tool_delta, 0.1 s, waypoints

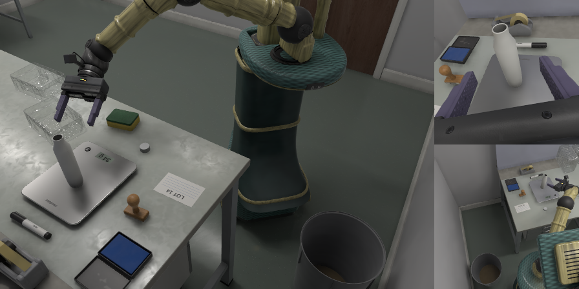R -379 574 728, -16 41 -90, -98 0 18, 83. Camera 1506, 0 68 74, 100 0 0

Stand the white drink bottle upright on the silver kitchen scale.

done
